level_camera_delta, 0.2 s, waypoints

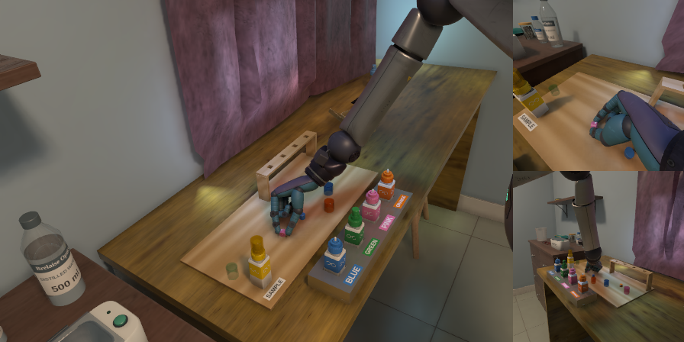R 5 611 698, -21 80 -56, -93 1 37, 3, tips 15 33 125, 16 57 126, 7 44 69, -10 40 61, -21 40 55. Base. Camera 635, -5 54 84, 100 9 0

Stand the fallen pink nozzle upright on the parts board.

R501494497522500491497t502509498i501491498m500500497r500501498l500500499 B500500500
